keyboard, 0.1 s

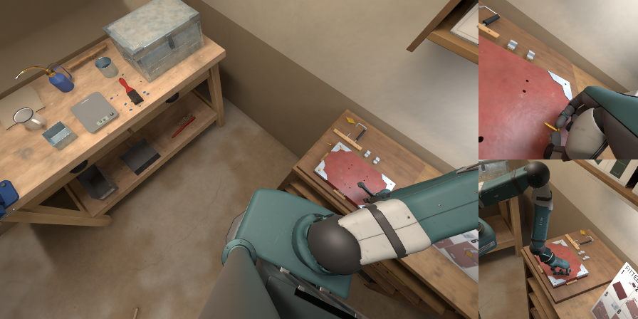R 583 857 148, -1 100 3, 94 0 33, 2, tips 17 33 106, 19 56 108, 6 44 74. Camera 907, 0 93 36, 100 0 0

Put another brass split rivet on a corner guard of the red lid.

> r2 x2 thumb 0 2 0 index 0 -2 -1
